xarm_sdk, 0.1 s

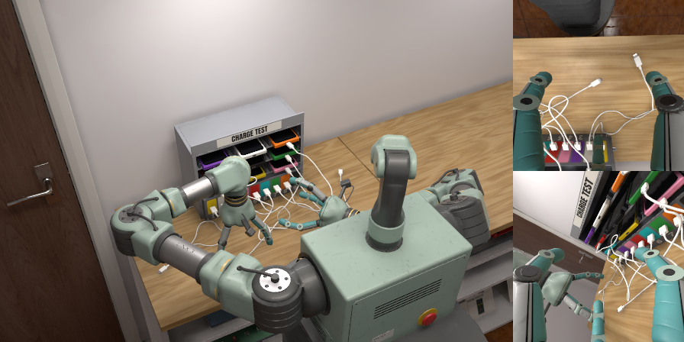R 446 -35 169, 82 57 0, -1 0 -100, 117, tips 0 -64 148, 59 34 148, -59 34 148. L 437 137 104, 1 0 -100, -48 88 0, 142, tips 0 82 147, 70 -41 146, -71 -41 146. Base. Camera -544 495 1253, 69 -30 -66, -42 -91 -3
right.set_servo_cartesian([445.7, -34.6, 169.4, -90.3, 0.1, -55.0])
right.set_gripper_position(702)
right.move_thumb(0.0, -64.2, 148.0)
right.move_index(58.6, 33.6, 148.2)
right.move_middle(-59.4, 33.9, 148.4)
left.set_servo_cartesian([437.2, 137.4, 103.8, -179.8, 0.3, -151.2])
left.set_gripper_position(850)
left.move_thumb(0.0, 82.3, 146.6)
left.move_index(70.4, -40.7, 146.4)
left.move_middle(-70.9, -41.4, 146.5)
base.move(0.0, 0.0, 0.0)

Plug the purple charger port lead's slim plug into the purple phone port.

right.set_gripper_position(848)
right.move_thumb(0.0, -81.6, 146.9)
right.move_index(71.3, 41.0, 146.6)
right.move_middle(-70.9, 41.1, 146.7)
left.set_servo_cartesian([437.0, 137.4, 103.9, -179.8, 0.3, -151.2])
left.move_thumb(0.0, 81.6, 146.5)
left.move_index(70.0, -40.2, 146.7)
left.move_middle(-70.7, -41.5, 146.5)
base.move(0.1, 0.0, 0.0)
